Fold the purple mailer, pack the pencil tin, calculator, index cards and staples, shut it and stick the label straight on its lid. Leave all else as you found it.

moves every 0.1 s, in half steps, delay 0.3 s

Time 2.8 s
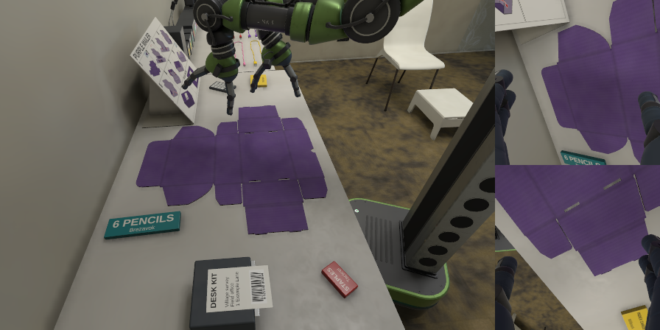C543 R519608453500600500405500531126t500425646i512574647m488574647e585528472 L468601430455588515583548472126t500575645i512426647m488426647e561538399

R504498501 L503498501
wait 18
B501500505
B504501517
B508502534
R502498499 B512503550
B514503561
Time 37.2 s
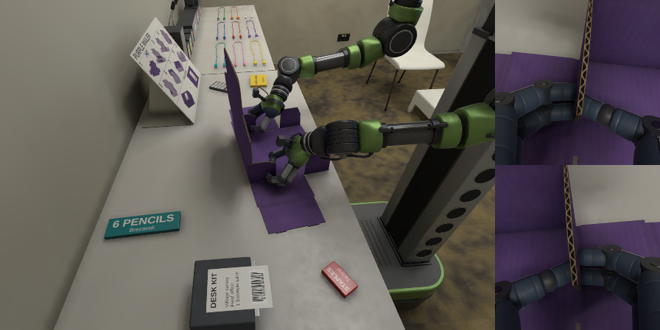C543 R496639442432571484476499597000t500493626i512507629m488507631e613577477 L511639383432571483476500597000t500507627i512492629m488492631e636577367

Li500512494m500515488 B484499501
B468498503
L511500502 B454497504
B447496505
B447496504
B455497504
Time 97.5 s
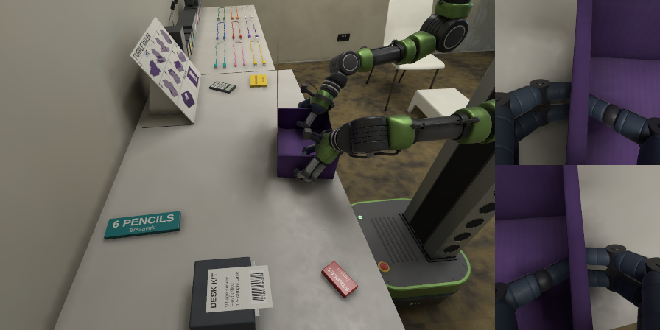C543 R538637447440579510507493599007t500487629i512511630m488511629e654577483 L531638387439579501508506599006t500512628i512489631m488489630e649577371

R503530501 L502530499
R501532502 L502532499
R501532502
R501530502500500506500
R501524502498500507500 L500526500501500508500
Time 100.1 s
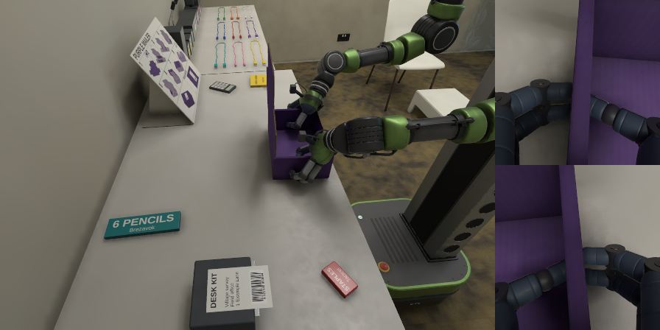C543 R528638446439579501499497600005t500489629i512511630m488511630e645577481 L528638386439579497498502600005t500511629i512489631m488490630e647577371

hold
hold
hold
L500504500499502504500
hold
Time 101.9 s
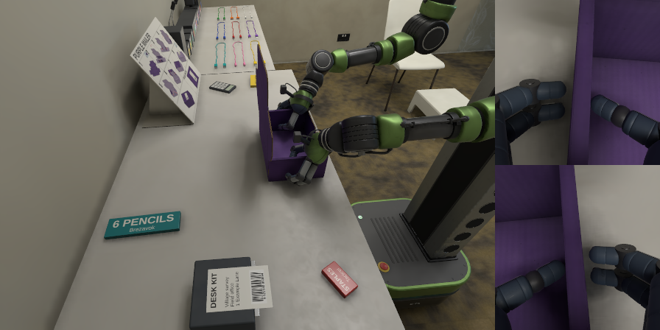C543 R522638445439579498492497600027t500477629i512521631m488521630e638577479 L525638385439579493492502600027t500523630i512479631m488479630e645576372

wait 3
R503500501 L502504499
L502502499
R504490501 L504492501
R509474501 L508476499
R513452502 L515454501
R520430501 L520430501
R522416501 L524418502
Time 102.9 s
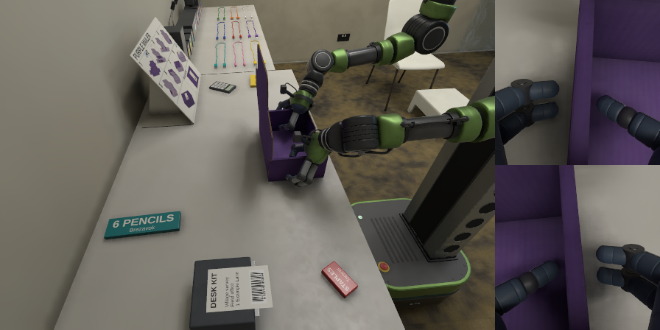C543 R522638445439579497492497600035t500474629i512525631m488525630e638577479 L525638385439579493492502600035t500527630i512475631m488475631e645576372

R523414500 L524414502
R520424501 L520424501
R515442501 L515440501
R511462500 L511462500
L506478500
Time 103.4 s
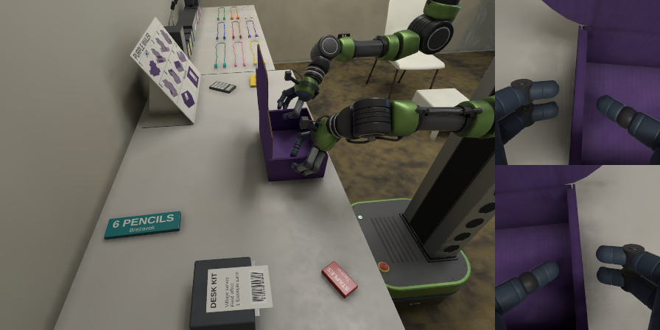C543 R525625445438579497492498600035t500474629i512525631m488525630e643577480 L528625385438578494492502600035t500527630i512475631m488475631e650577372

hold
R503496501
hold
hold
hold
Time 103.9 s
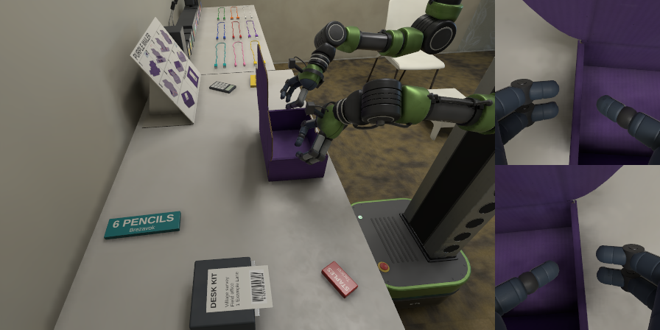C543 R527617445438579497492498600035t500474629i512525631m488525630e645577481 L530617385438578494492502600035t500527630i512475631m488475631e652577372

Lt500506506i500494505m500494506
Lt500521515i500479514m500479515
Lt500537516i500463516m500463516
Lt500537510i500460509m500460509
Li500473502
Lt500514499i500487499m500487499
Lt500506498
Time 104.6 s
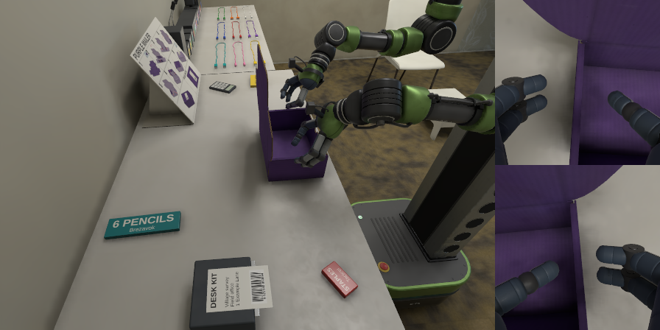C543 R527617445438579497492498600035t500474629i512525631m488525630e645577481 L530617385438578494492502600076t500547644i512454645m488454645e652577372

hold
Rt500499501m500500501
Rt500494506i500506505m500506506 Lt500501500
Rt500478515i500520514m500520515
Rt500463516i500537516m500537516
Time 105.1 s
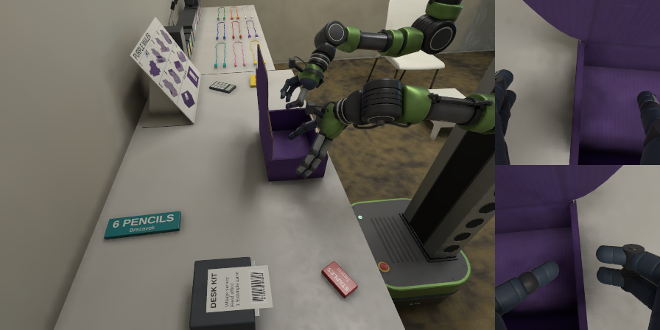C543 R527617445438579497492498600035t500474629i512525631m488525630e645577481 L530617385438578494492502600126t500574646i512426647m488426647e652577372

Rt500463510i500540509m500540509
hold
Rt500487499i500513499m500513499
Rt500494498
Rt500496499i500502500
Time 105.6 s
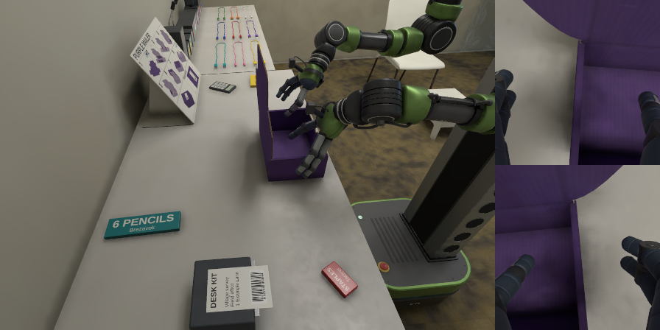C543 R527617445438579497492498600105t500439647i512561648m488561648e645577481 L530617385438578494492502600126t500575646i512426647m488426647e652577372

L502498499t500496500i500504500m500504500
R503496503 L509496490502498499500t500488500i500512500m500512500
R505494509 L516490475503496497500
R511490519 L533484450504490494500t500489499i500510499m500510499
R517484528 L547476425507486491500t500489499i500510499m500510499
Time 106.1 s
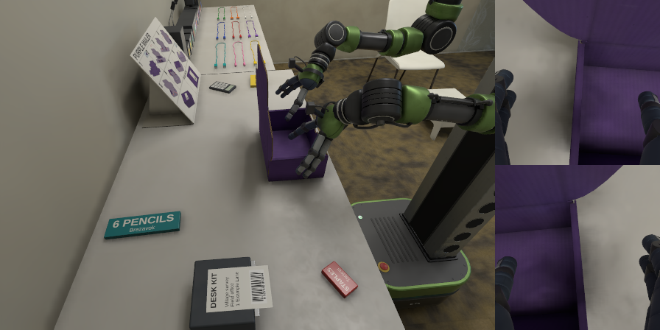C543 R527617445438579497492498600126t500425645i512574646m488574647e645577481 L530617385438578494492502600126t500574646i512427647m488427647e652577372

R520480537 L559474404510482488500t500489500i500511500m500511500
R524480542 L562474390514478486500t500496501i500503501m500503501
R523478545 L563478381515474484500t500497500i500503500m500503500
R523478545 L561482375517470483500t500497500i500502500m500502500
R523478545 L560488374517470483500t500492500i500506500m500506500
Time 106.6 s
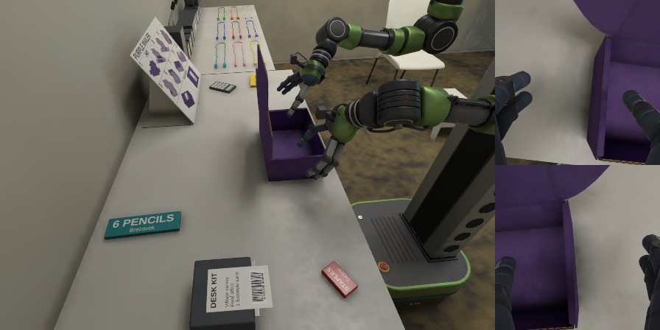C543 R528615449438579497492498600126t500424645i512574647m488574647e647578481 L536614375442581493486498599093t500556645i512445646m488445646e657578371

R523478545 L558492372517468483500t500499500i500501500m500501500
R523478545 L555492371517470483500
R523478545 L555492371515470484500i500499500m500499500
R525478544 L555490371516472486500
R525478544 L555488371514474486500
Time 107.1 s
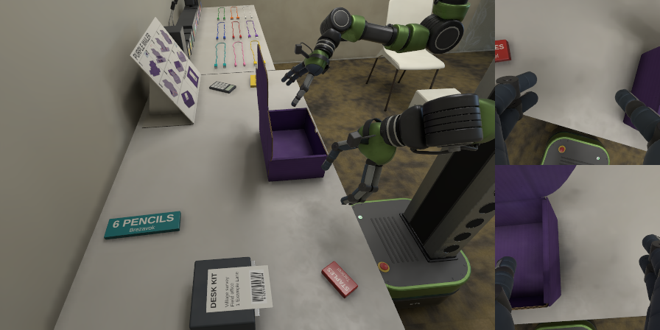C543 R533611458438579497492498600126t500424645i512574647m488574647e651578482 L549611350453588493467489594082t500549646i512450647m488450647e659578371

R522478543 L555484378513478489500
R521480539 L552484387511480490500
R516484532 L542484412508486493500
R513490523 L532486435504490494500
R507494514 L519492463
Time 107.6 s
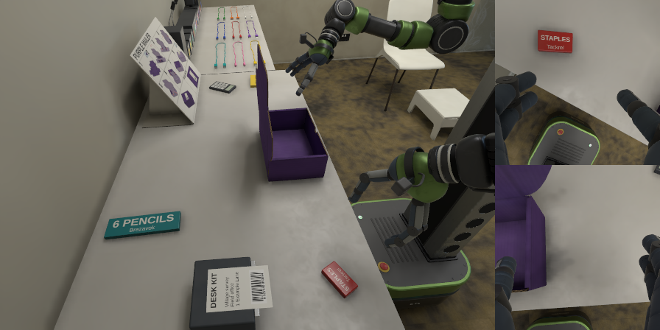C543 R537607467438579497492498600126t500424645i512574647m488574647e655577481 L560610324462593496449483584085t500552646i512449647m488449647e654577367

hold
hold
hold
L503498501
hold
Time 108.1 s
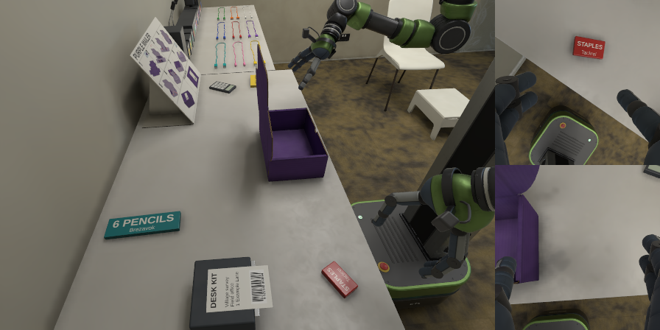C543 R539605471438579497492498600126t500424645i512574647m488574647e656577481 L566608312466594497442481580085t500552646i512449647m488449647e651577362

B502501497
B510505488
B521511475
B533516462
B542520450
B550523441
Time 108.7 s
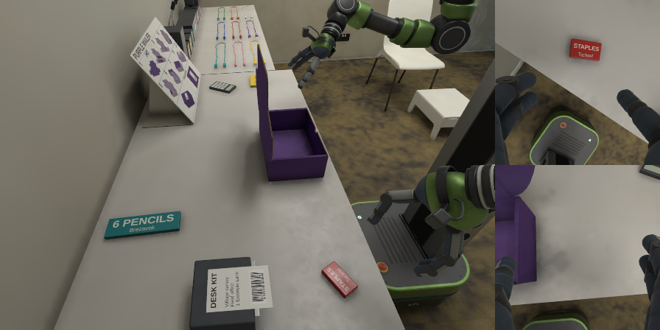C543 R539604474438579498494498600126t500424645i512574647m488574647e656577480 L562607313466594498444482581085t500552646i512449647m488449647e649577361

B556526434
B560527430
B561527429
B559526430
B555524434
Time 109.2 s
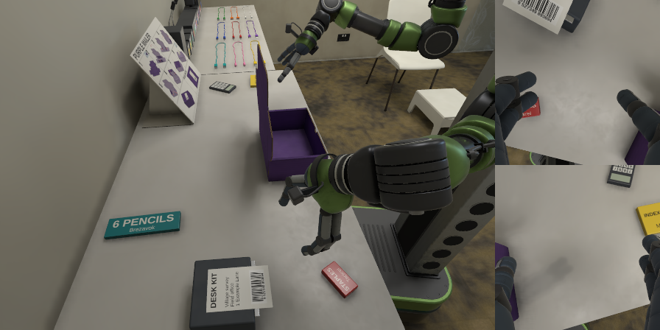C543 R525604487439579511515498599126t500424645i512574647m488574647e643577471 L516608325466594505461482590085t500552646i512449647m488449647e615577356

R505498502 B549522441
B541519451
B532515462
B521510474
B510505487
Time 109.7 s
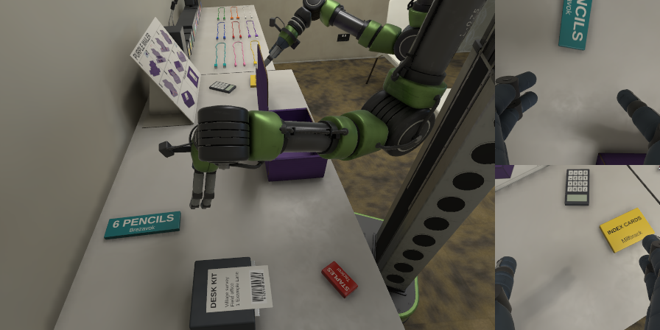C543 R514605507444579525538498593126t500424645i512574647m488574647e625577463 L467608352469594512484482597085t500552646i512449647m488449647e570577358

hold
hold
hold
hold
hold
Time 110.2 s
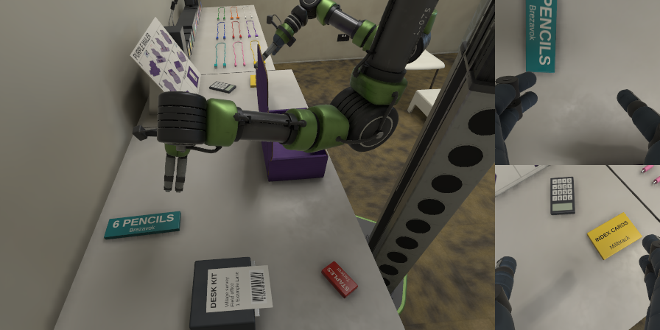C543 R513604513445579528544498590126t500424645i512574647m488574647e620577461 L456608361469594514490482598085t500552646i512449647m488449647e555577362

hold
hold
hold
hold
hold
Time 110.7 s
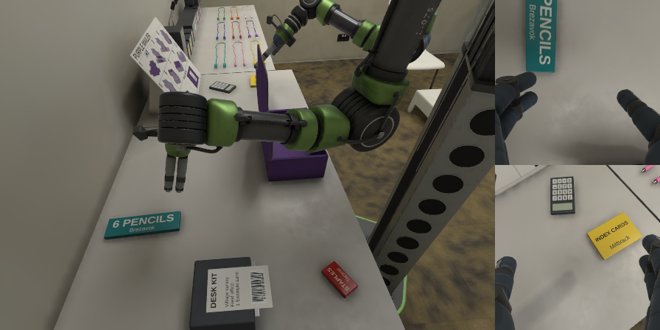C543 R513605513445579528543498590126t500424645i512574647m488574647e619577462 L455608361469594514490482598085t500552646i512449647m488449647e555577362

hold
hold
L492504495499500498500
L480510486498500494500
L458522473493500488500
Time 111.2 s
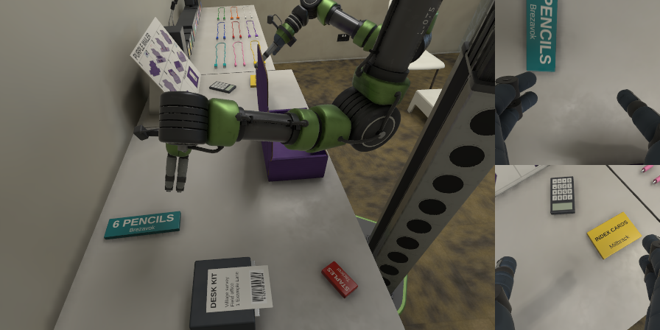C543 R513605513445579528543498590126t500424645i512574647m488574647e619577462 L456608361469594514490482598085t500552646i512449647m488449647e555577362

L436534459490500478500
L416544450485500471500
L407552445484500468500
L410562446484500468500
L423570454485502469500
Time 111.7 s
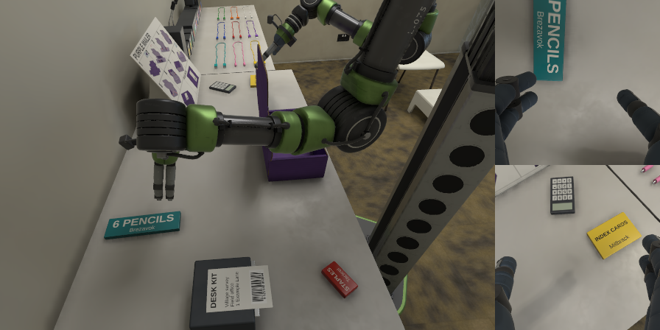C543 R514604513445579528543498590126t500424645i512574647m488574647e619577462 L449612357477597511489486598085t500552646i512449647m488449647e547575359

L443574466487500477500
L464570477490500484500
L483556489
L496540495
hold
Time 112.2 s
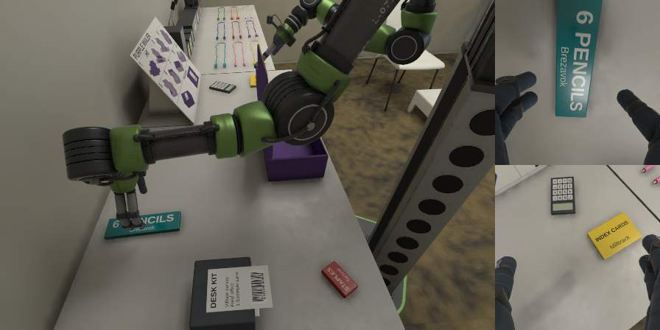C543 R513605513445579528543498590126t500424645i512574647m488574647e619577462 L433626347498600502488498599085t500552646i512449647m488449647e521564352

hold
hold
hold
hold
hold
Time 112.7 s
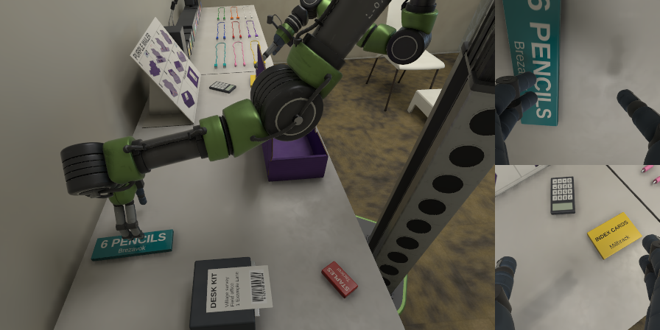C543 R513604513445579528543498590126t500424645i512574647m488574647e619577462 L431632345500600500488500599085t500552646i512449647m488449647e516561351

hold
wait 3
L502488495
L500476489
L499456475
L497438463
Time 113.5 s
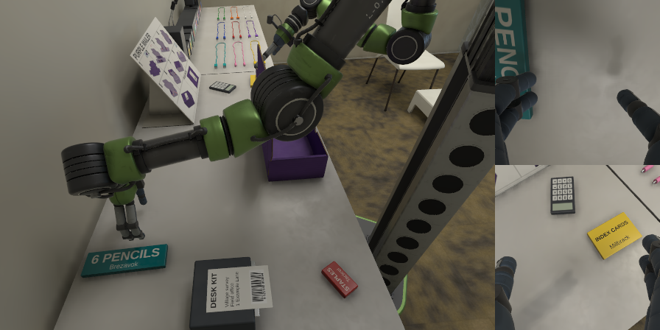C543 R513604513445579528543498590126t500424645i512574647m488574647e619577462 L431632346500600500488500599085t500552646i512449647m488449647e516561351

L494426453500502500500
L493422451
L495434457
L497450469
L500470483
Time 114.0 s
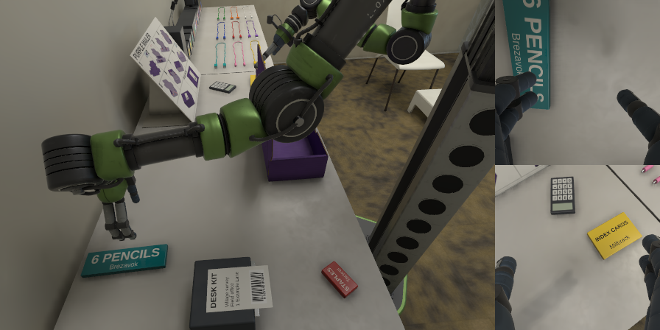C543 R513604513445579528543498590126t500424645i512574647m488574647e619577462 L431624340500600500488500599085t500552646i512449647m488449647e515560349

hold
hold
hold
hold
L503500501
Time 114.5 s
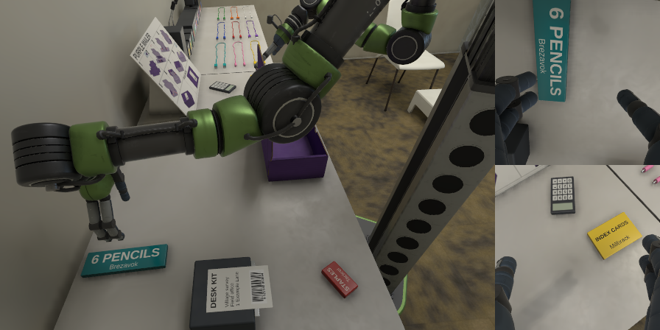C543 R513605513445579528543498590126t500424645i512574647m488574647e619577462 L430615334500600500488500599085t500552646i512449647m488449647e513558346

R503510501e498510501 L503508501e497508499
R503526501e498528501 L503524501e497526499
R503544501e498544501 L503542501e497542499
R503552501e498554501 L503552501e497552499
R503548501e498552501 L503548501e497550499
R503534501e498538501 L503532501e497536499
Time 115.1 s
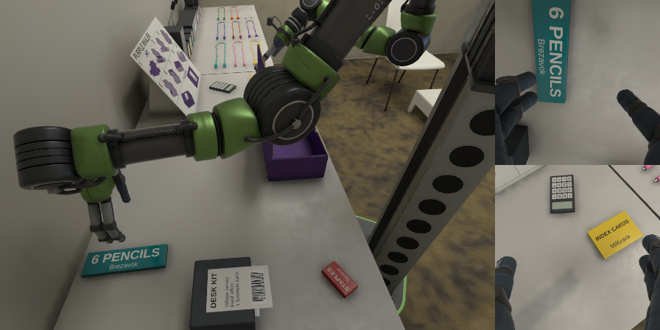C543 R513607513445579528543498590126t500424645i512574647m488574647e619579462 L430617334500600500488500599085t500552646i512449647m488449647e513559346

hold
hold
R504500501
hold
L503498501
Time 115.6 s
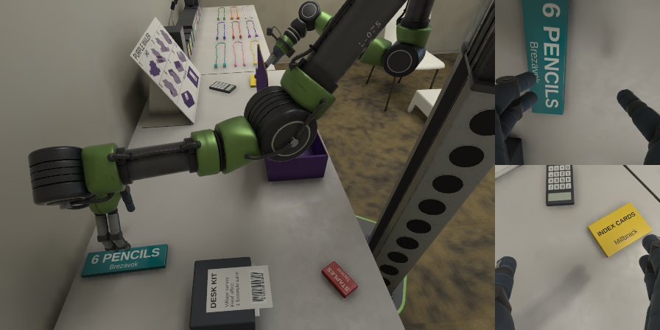C543 R513614513445579528543498590126t500424645i512574647m488574647e619587462 L429625334500600500488500599085t500552646i512449647m488449647e513568346

hold
L501498497
L500498487
L499500473
L496506455
L495514444
L493526447
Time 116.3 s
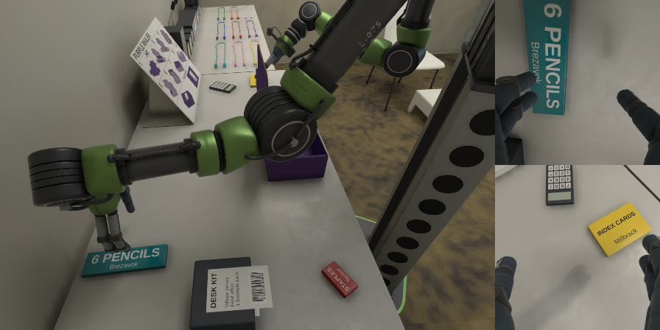C543 R513614513445579528543498590126t500424645i512574647m488574647e619587462 L429625333500600500488500599085t500552646i512449647m488449647e513568346

L496534459
L498534477500500500500
L500526489
hold
hold
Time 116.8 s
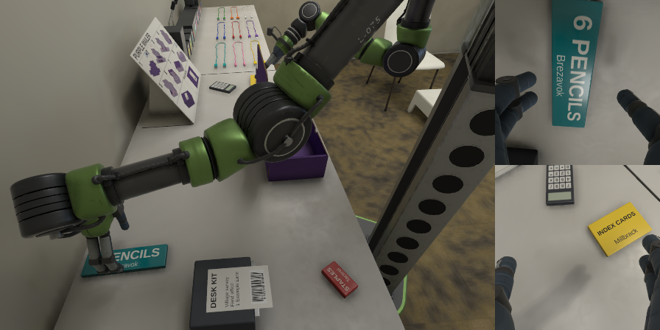C543 R513614512445579528543498590126t500424645i512574647m488574647e619587462 L428629324500600500488500599085t500552646i512449647m488449647e509563341

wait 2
R503500501 L504504501t500495500i500504500m500504500
R504500505 L506510500
R506500511 L506520500i500504500m500504500
R509498514 L506528500t500495500i500504500m500504500
R511498517 L506530500500498500500t500495500i500505500m500505500
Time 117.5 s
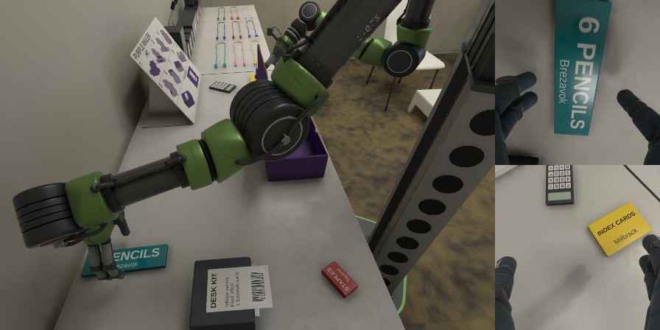C543 R513614513445579528543498590126t500424645i512574647m488574647e619587462 L428632323500600500488500599084t500551646i512450647m488450647e508562339

R511498519 L506526500t500495500
R512500521 L504518499t500495500i500505500m500505500
R511500519 L502510499t500495500i500505500m500505500
R511500519 Lt500495500i500505500m500505500
R512500521 L503500501t500495500i500505500m500505500
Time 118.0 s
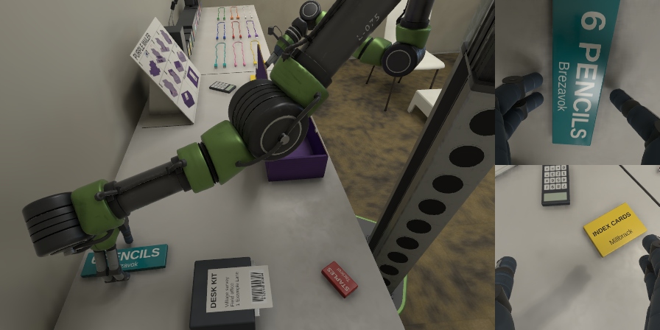C543 R515614515445579528543498590126t500424645i512574647m488574647e619587462 L428638323500600500488500599069t500543646i512457647m488457647e507561339

R512500521 Lt500495500i500505500m500505500
R512500521 Lt500495500i500505500m500505500
R511500519 Lt500495500i500505500m500505500
R511498519 Lt500499500i500505500m500501500
R511498519 Lt500496499i500503499m500503499
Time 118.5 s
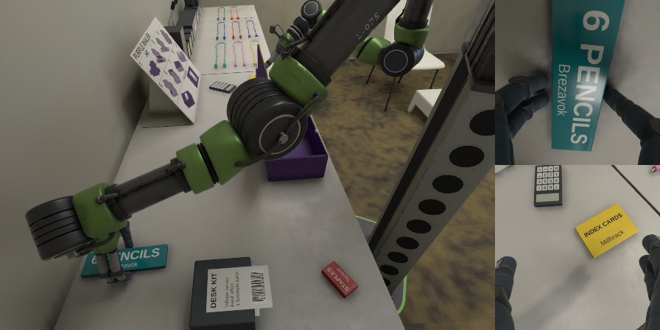C543 R516615519445579528543498590126t500424645i512574647m488574647e618587462 L428639322500600500487500599056t500536646i512463647m488463647e507560339

R512498521 Lt500488497i500509498m500509498
R512500521 Lt500480494i500514497m500515497
R510500522 L503496501t500480494i500515497m500516497
R512500521 L503490501t500480495i500516497m500517497
R511500519 L503480501t500481495
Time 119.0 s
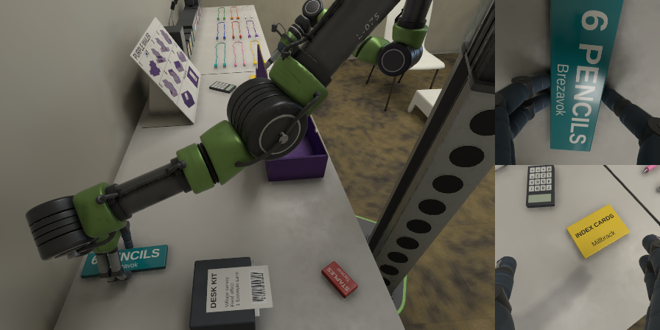C543 R518614523445579528543498590126t500424645i512574647m488574647e616588463 L428639322500600500487500599051t500533645i512465646m488465646e507560339

R511500519 L507460506501500504500
R512498521 L511440513504498505500
R512498521 L526422531506494511500
R512498521 L539414549509490514500
R512500521 L559418574511486519500
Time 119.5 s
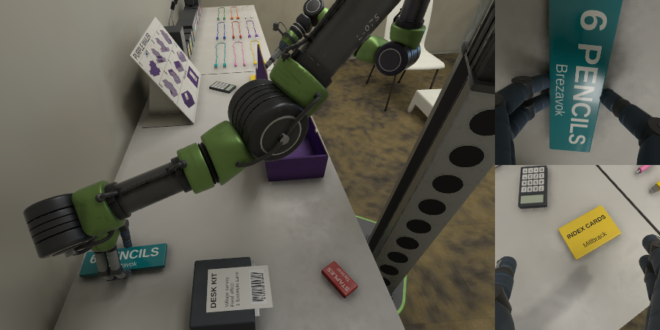C543 R520615527445579528543498590126t500424645i512574647m488574647e615588464 L428637323500600500487500599049t500532645i512465646m488465646e508561339

R512500521 L572428593515484524500
R511500519 L582442606516482526500
R511498519 L586454611519482527500
R511498519 L583460610515484524500
R511500517 L578464603515486522500
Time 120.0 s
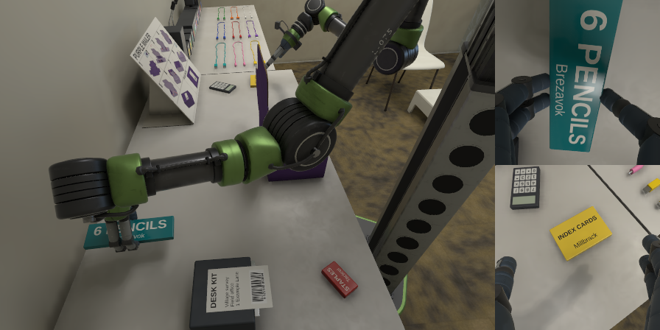C543 R522615531445579528543498590126t500424645i512574647m488574647e614588466 L436622333489599506481493598049t500532645i512465646m488465646e524575347

R509500514 L563470584513488517500
R508500510 L547478559509492512500
L528486535
L514492516503498503500
hold
